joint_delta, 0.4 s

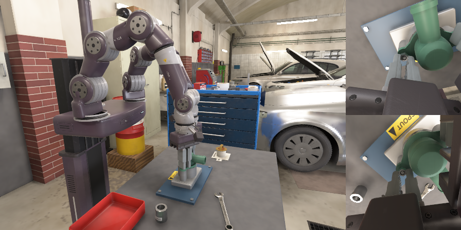R joints -1 26 33 99 0 22 -140, 416 -186 97, -1 0 -100, 63 77 0, 12. L joints -37 38 29 77 0 35 -2, 415 -82 97, 1 0 -100, -63 -77 0, 12. Torso joints 792. Base. Camera 545 -829 433, -25 94 -23, 97 25 -2

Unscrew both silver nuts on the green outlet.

R500500500500502500497515 L500500500500500501500515 B500500500
